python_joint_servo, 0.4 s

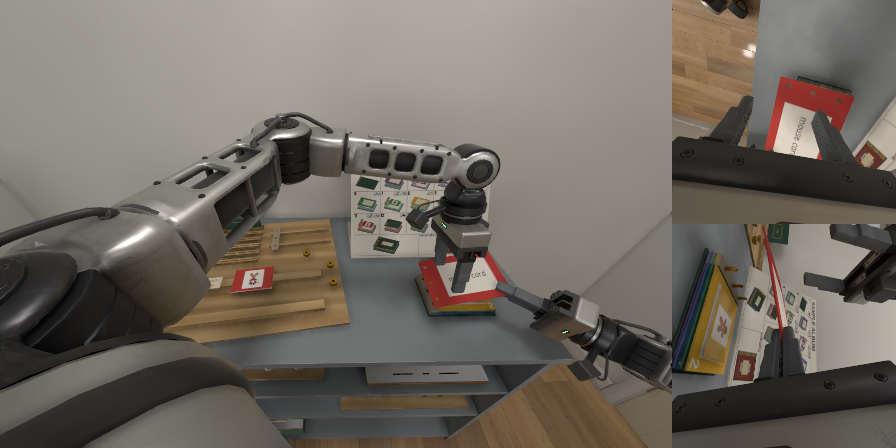R joints 72 22 -118 44 29 70 122, 554 -42 117, 5 100 0, -33 1 94, 1. L joints 93 24 -96 83 103 -81 6, 479 60 165, -9 -16 -98, 77 61 -17, 70. Torso joints 472. Base. Camera 109 53 509, 63 49 -60, 62 -79 0
right.servo_j([1.263, 0.390, -2.062, 0.774, 0.511, 1.230, 2.135])
right.gripper.move(0.001)
left.servo_j([1.631, 0.423, -1.678, 1.443, 1.801, -1.412, 0.100])
left.gripper.move(0.070)
torso.move(0.472)
base.move(0.000, 0.000, 0.000)

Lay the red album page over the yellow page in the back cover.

right.servo_j([1.202, 0.217, -2.128, 0.348, 0.484, 1.323, 2.446])
right.gripper.move(0.000)
left.servo_j([1.586, 0.250, -1.770, 1.335, 1.640, -1.381, 0.187])
left.gripper.move(0.110)
